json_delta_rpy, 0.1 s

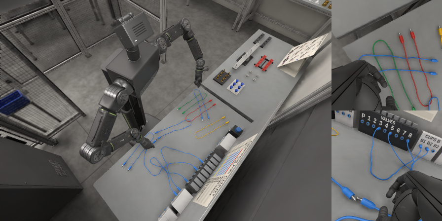R 262 -237 32, 11 34 -93, 94 -33 0, 10, tips 14 24 90, 15 55 91, 6 37 63, -8 34 56, -18 33 50. L 369 343 136, 10 -93 -36, -29 -37 88, 10, tips 15 -23 90, 14 -56 92, 5 -37 62, -8 -34 55, -18 -33 50. Base. Camera 483 -466 1160, -21 42 -89, 88 48 2

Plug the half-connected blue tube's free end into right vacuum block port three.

{"right": {"position": {"x": 0.7, "y": 2.9, "z": -8.0}, "grip": 0.08, "thumb": {"thumb_x": 0.0, "thumb_y": 3.9, "thumb_z": -1.3}, "index": {"index_x": 0.0, "index_y": -2.9, "index_z": -0.9}, "middle": {"middle_x": 0.0, "middle_y": 0.0, "middle_z": -1.1}, "little": {"little_x": -0.3, "little_y": 0.0, "little_z": -1.2}}}
